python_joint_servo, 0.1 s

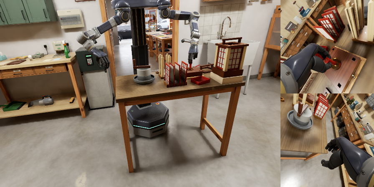R joints 89 68 -81 64 103 -80 -81, 406 -508 1004, 0 0 -100, 64 77 0, 43, tips 15 18 124, 21 76 125, 4 77 125, -12 77 122, -27 79 109. L joints 68 76 -120 92 93 -24 -29, 468 236 925, 3 -2 -100, -71 71 -3, 13, tips 16 -32 124, 24 -60 125, 6 -61 125, -10 -43 56, -22 -42 51. Torso joints 710. Base. Camera 1555 -679 1303, -84 32 -43, 39 92 -8
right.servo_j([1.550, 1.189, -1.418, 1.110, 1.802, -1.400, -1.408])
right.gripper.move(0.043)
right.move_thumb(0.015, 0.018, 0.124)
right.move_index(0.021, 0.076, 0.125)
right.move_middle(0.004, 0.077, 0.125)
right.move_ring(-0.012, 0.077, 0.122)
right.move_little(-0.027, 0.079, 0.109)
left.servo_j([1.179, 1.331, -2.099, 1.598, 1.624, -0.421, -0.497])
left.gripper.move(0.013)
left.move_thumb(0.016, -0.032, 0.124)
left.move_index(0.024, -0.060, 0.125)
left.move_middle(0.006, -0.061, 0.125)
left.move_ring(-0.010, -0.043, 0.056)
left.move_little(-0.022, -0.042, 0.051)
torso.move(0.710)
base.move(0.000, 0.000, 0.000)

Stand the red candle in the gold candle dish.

right.move_middle(0.004, 0.076, 0.125)
right.move_little(-0.027, 0.078, 0.109)
left.servo_j([1.180, 1.335, -2.097, 1.602, 1.623, -0.423, -0.493])
left.gripper.move(0.016)
left.move_thumb(0.016, -0.030, 0.124)
left.move_index(0.024, -0.062, 0.125)
left.move_middle(0.006, -0.063, 0.125)
left.move_ring(-0.010, -0.044, 0.056)
